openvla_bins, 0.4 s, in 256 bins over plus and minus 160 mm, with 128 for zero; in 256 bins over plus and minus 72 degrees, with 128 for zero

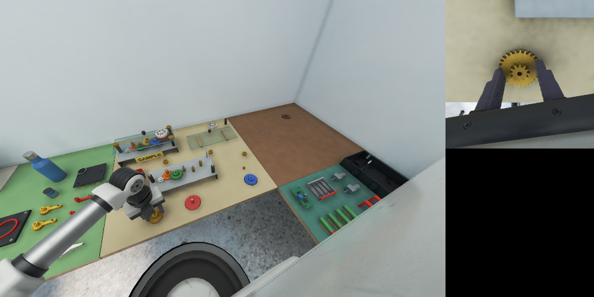R -259 247 563, 0 71 71, 82 -41 41, 43. Base. Camera 594, 0 -71 -71

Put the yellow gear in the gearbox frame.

128 128 128 128 128 128 8 128 128 128
